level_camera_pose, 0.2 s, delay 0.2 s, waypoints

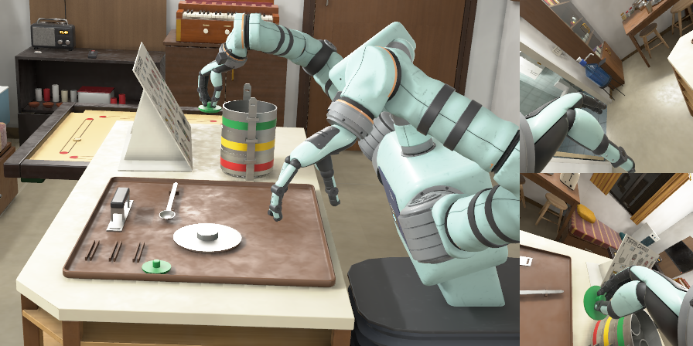R -95 416 1698, -1 100 -1, -72 0 69, 6, tips 13 31 104, 20 50 105, 5 49 105. L 80 372 954, 0 100 0, 85 0 52, 81, tips 13 10 103, 18 -89 104, 3 -90 105. Base. Camera 640, 2 33 95, 100 -5 0
R476604674499600499428500569006t500500500i500500500m500500500 L520593489500600500585500552081t500500500i500500500m500500500 B500500500

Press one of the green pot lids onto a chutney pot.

R481604687500600500425500566000t501513495i499493498m500495498 L520593488 B500501500
